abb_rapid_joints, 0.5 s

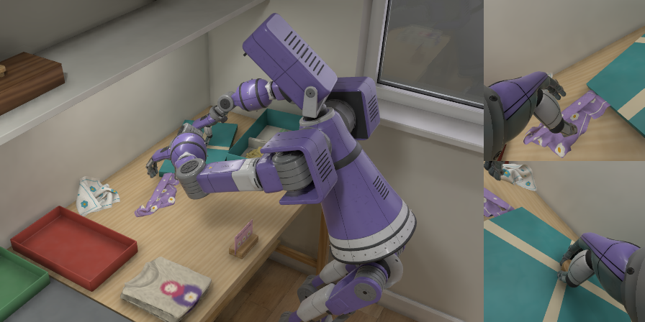R joints 102 41 -99 54 104 -30 -15, 671 -280 39, 1 5 -100, 94 35 2, 14, tips 16 36 122, 20 61 124, 4 68 124, -12 63 121. L joints 94 10 -80 69 30 -74 74, 643 -5 75, 3 0 -100, -98 -17 -3, 68, tips 15 -6 124, 21 -88 125, 4 -88 125, -12 -89 122. Torso joints 425. Base. Camera -444 1368 1281, 41 -73 -55, -87 -49 0
T_ROB_R: MoveAbsJ [101.5,41.0,-99.4,54.1,104.5,-30.4,-14.7], vmax, fine, tool0;
T_ROB_R: g_MoveTo 14.2;
T_ROB_R: Set_thumb [16.2,35.6,122.1];
T_ROB_R: Set_index [20.4,61.5,123.9];
T_ROB_R: Set_middle [3.7,68.2,123.8];
T_ROB_R: Set_ring [-12.4,62.9,121.3];
T_ROB_L: MoveAbsJ [93.9,10.3,-80.5,69.4,30.2,-73.6,74.3], vmax, fine, tool0;
T_ROB_L: g_MoveTo 67.5;
T_ROB_L: Set_thumb [15.0,-5.6,124.3];
T_ROB_L: Set_index [20.7,-88.2,125.2];
T_ROB_L: Set_middle [3.8,-88.0,125.4];
T_ROB_L: Set_ring [-12.1,-88.9,122.0];
Set_torso [425.3];
Set_base [0.0,0.0,0.0];

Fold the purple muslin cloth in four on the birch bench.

T_ROB_R: MoveAbsJ [101.2,40.7,-99.1,53.3,105.0,-30.9,-15.4], vmax, fine, tool0;
T_ROB_R: g_MoveTo 0.1;
T_ROB_R: Set_thumb [14.1,59.7,112.1];
T_ROB_R: Set_index [20.1,46.7,118.3];
T_ROB_R: Set_middle [5.2,58.7,121.3];
T_ROB_R: Set_ring [-12.4,62.7,121.2];
T_ROB_L: MoveAbsJ [89.8,-2.3,-81.8,49.2,24.9,-66.8,77.7], vmax, fine, tool0;
T_ROB_L: g_MoveTo 67.8;
T_ROB_L: Set_thumb [15.2,-5.3,124.3];
T_ROB_L: Set_index [20.7,-88.4,125.1];
T_ROB_L: Set_middle [3.8,-88.2,125.4];
T_ROB_L: Set_ring [-12.1,-89.1,122.0];
Set_base [-0.1,0.0,0.0];
